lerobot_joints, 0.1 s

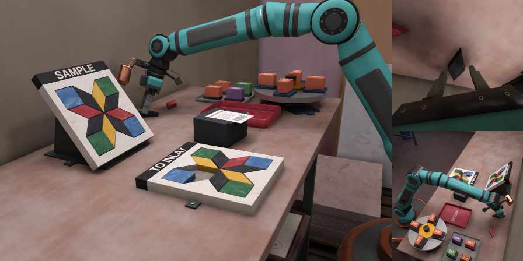R joints -20 28 76 16 60 -44, 914 374 30, 20 32 -93, -86 52 0, 53. Camera -80 1077 367, 68 -65 -34, -70 -71 -3
{"j1.pos": -20.5, "j2.pos": 27.7, "j3.pos": 75.7, "j4.pos": 15.7, "j5.pos": 59.6, "j6.pos": -44.5, "grip.pos": 49}

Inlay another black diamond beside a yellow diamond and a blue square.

{"j1.pos": -20.5, "j2.pos": 27.7, "j3.pos": 75.9, "j4.pos": 15.8, "j5.pos": 59.4, "j6.pos": -44.6, "grip.pos": 43}
